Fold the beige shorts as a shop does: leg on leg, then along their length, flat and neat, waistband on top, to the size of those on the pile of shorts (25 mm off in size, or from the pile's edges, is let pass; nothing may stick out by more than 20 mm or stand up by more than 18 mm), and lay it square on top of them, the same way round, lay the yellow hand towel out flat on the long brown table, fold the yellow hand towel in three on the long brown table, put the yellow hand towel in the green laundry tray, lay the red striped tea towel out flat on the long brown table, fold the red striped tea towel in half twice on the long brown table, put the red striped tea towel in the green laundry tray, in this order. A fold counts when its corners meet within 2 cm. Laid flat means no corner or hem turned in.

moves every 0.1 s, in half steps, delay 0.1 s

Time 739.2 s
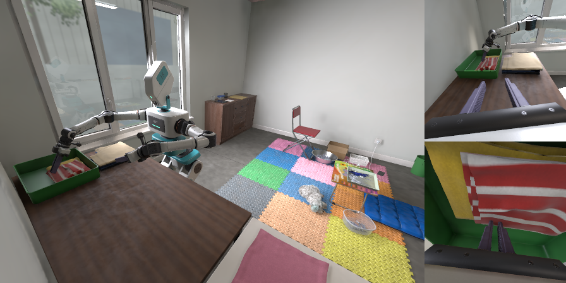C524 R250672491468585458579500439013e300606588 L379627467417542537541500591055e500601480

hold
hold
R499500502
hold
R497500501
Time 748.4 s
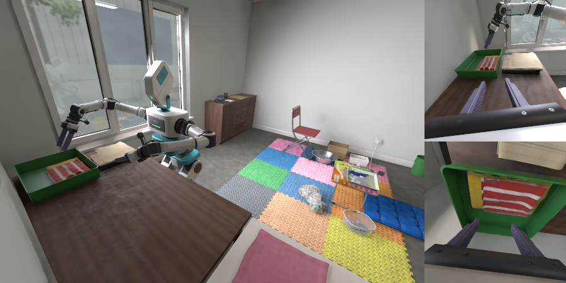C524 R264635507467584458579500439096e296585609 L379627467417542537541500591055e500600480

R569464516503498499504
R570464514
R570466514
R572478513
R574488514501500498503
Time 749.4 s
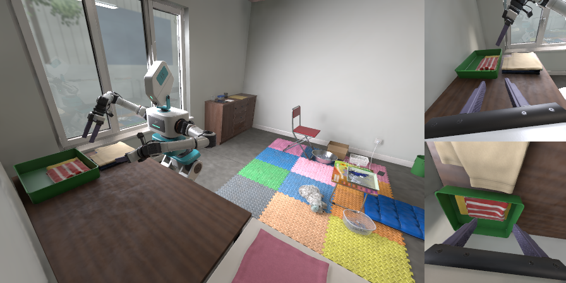C524 R304623515467584458579500439107e301573614 L379627467417542537541500591055e500601480

R575494512
R575494512
R577492512501500498503
R576494514
R570494512
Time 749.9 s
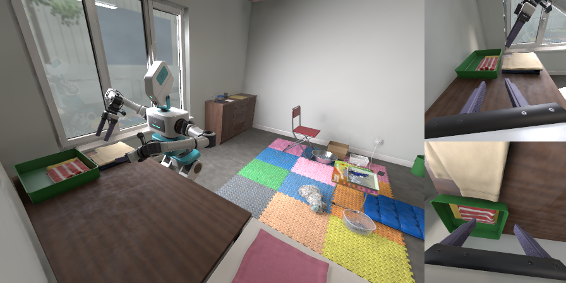C524 R325621518467585458579500439110e305568609 L379627467417542537541500591055e500601480

R542496508
R515498501
hold
hold
hold
hold
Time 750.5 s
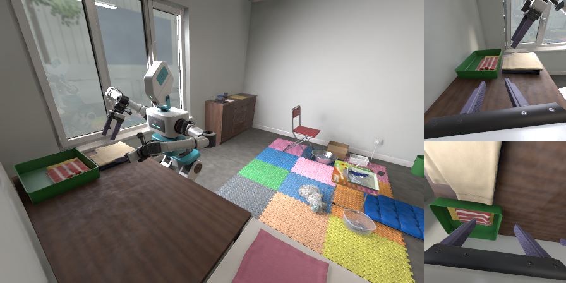C524 R333620519468585458579500439110e308564606 L379627467417542537541500591055e500601480

R474514479503500497486e497506492
R449524459508500495472
R441530452509500493500
R444528451507500494471
R443528452507500494500
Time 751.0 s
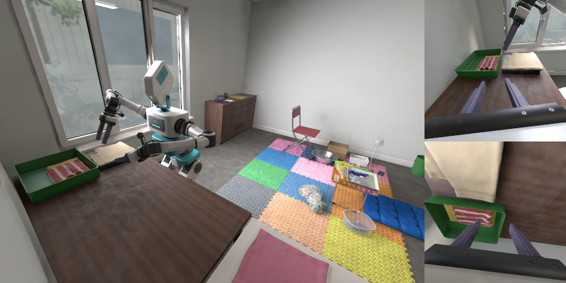C524 R323625511472589463579500439071e307568603 L379627467417542537541500591055e500601480

R443528452508500495486
R444528451508500495500
R444526451507500494486
R443528452507500494500
R445530455506500496491
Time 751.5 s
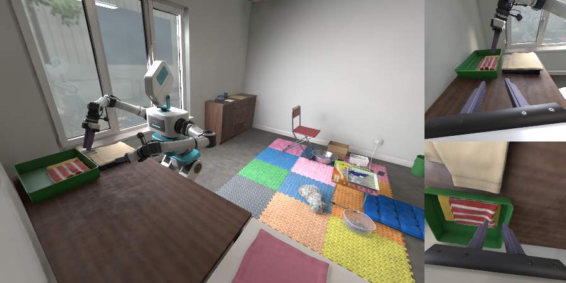C524 R307633497478593471579500439040e306576592 L379627467417542537541500591055e500601480

R453544460506500496500
R463560468508500495491
R466568472509500493500
R468568473508500495492
R468568471508500495500
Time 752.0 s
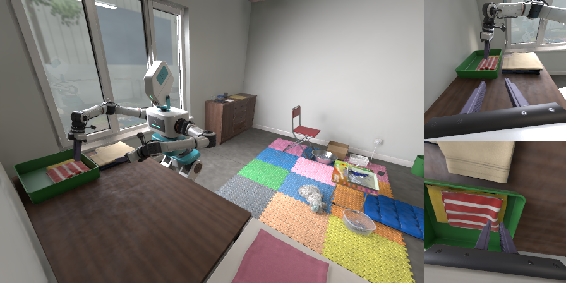C524 R296648488484597479579500439014e310586578 L379627467417542537541500591055e500601480

R470568473507500494500
R480564484503500497500
R494554493
R501530498
hold
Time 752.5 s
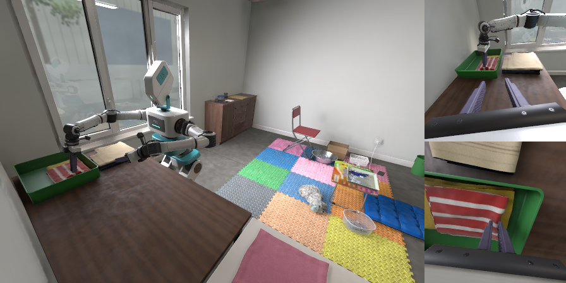C524 R291664484488598484579500439014e316598568 L379627467417542537541500591055e500601480

hold
hold
hold
R500510500
R500518500
R500522500
